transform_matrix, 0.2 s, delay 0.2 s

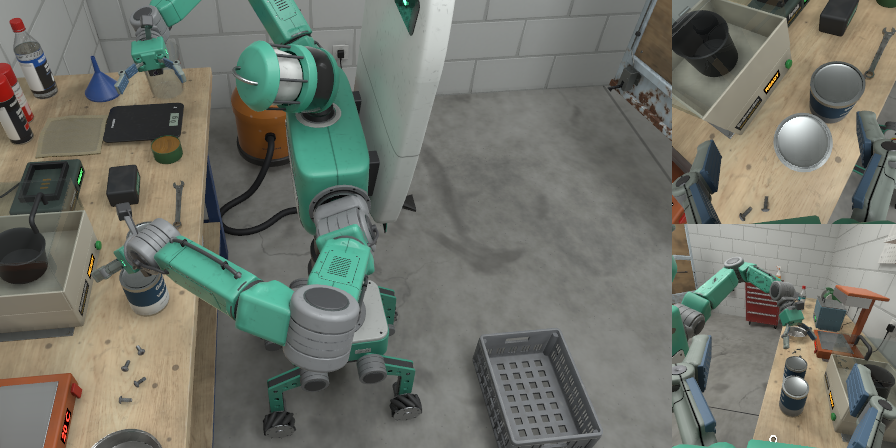R 398 -66 1256, -5 99 -9, 99 4 -10, 116. L 466 262 1078, 46 -55 -70, -77 -64 -1, 116. Base. Camera 162 1068 1998, -10 -67 -74, -99 15 0
right matrix: 0.091 0.995 -0.050 0.398 0.093 0.041 0.995 -0.066 0.991 -0.095 -0.089 1.256; gripper: 0.116
left matrix: 0.444 -0.769 0.460 0.466 -0.541 -0.639 -0.546 0.262 0.714 -0.006 -0.700 1.078; gripper: 0.116
base: 0.000 0.000 0.000

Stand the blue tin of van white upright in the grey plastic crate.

right matrix: 0.091 0.995 -0.049 0.398 0.094 0.040 0.995 -0.066 0.991 -0.095 -0.090 1.256
left matrix: 0.449 -0.769 0.455 0.439 -0.544 -0.639 -0.544 0.266 0.709 -0.003 -0.705 1.043
